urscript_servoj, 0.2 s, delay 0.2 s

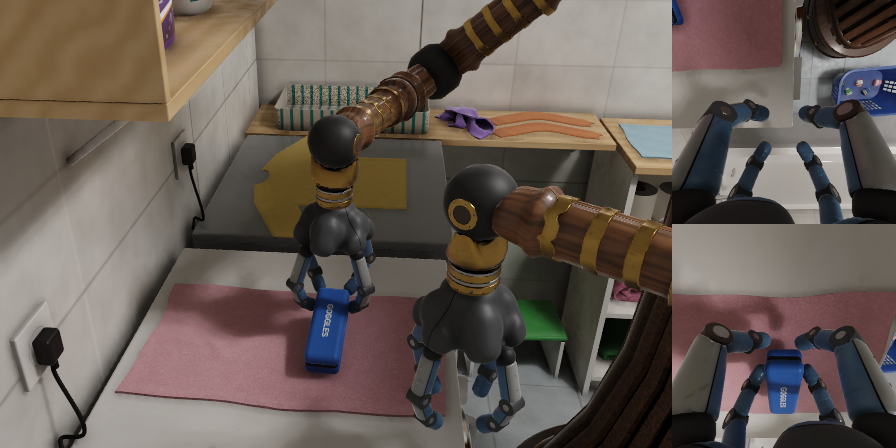R joints 48 47 -90 96 47 -93 -63, 645 -176 60, 1 0 -100, -34 94 0, 62, tips 0 -39 176, 34 0 174, 7 42 176, -43 -7 176. L joints 51 61 -101 108 59 -89 81, 596 175 117, 0 0 -100, -94 -34 0, 65, tips 0 42 179, 42 0 179, 0 -42 179, -42 0 179. Torso joints 524. Camera 949 732 723, -28 -83 -48, -95 32 0
servoj([0.8328, 0.8232, -1.5765, 1.6694, 0.8150, -1.6258, -1.1029]) # right
rq_move(174) # right
set_thumb([0.000, -0.039, 0.176]) # right
set_index([0.034, 0.000, 0.174]) # right
set_middle([0.007, 0.042, 0.176]) # right
set_ring([-0.043, -0.007, 0.176]) # right
servoj([0.8898, 1.0669, -1.7695, 1.8879, 1.0292, -1.5538, 1.4053]) # left
rq_move(171) # left
set_thumb([0.000, 0.042, 0.179]) # left
set_index([0.042, 0.000, 0.179]) # left
set_middle([0.000, -0.042, 0.179]) # left
set_ring([-0.042, 0.000, 0.179]) # left
set_torso([0.524])

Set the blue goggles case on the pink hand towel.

servoj([0.8498, 0.8127, -1.6114, 1.6397, 0.8041, -1.5843, -1.1189]) # right
rq_move(194) # right
set_thumb([0.000, -0.038, 0.175]) # right
set_index([0.035, 0.000, 0.174]) # right
set_middle([0.000, 0.033, 0.173]) # right
set_ring([-0.034, 0.000, 0.173]) # right
servoj([0.8893, 1.0676, -1.7689, 1.8888, 1.0298, -1.5550, 1.4061]) # left
set_index([0.041, 0.000, 0.178]) # left
set_middle([0.000, -0.041, 0.178]) # left
set_ring([-0.041, 0.000, 0.178]) # left
